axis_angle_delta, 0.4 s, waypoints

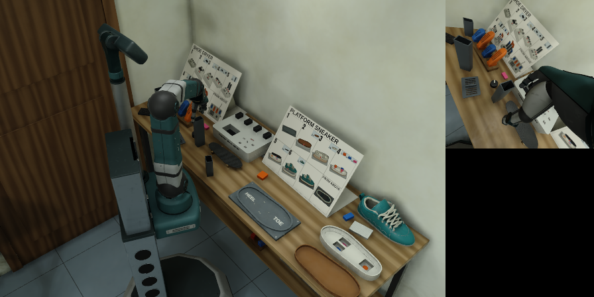R 256 396 219, -19 1 -98, 67 73 -12, 51, tips 15 1 124, 16 91 125, 6 44 75. Base. Camera -46 -1139 1370, 20 73 -66, 96 -28 -2

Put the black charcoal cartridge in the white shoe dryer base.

position: -5.2 10.5 -0.9; rotation: 0.47 0.09 0.88 7.6; gripper: 1.2; thumb: 0.1 3.2 -0.3; index: 0.1 -3.2 -0.3; middle: 0.0 0.0 -0.3
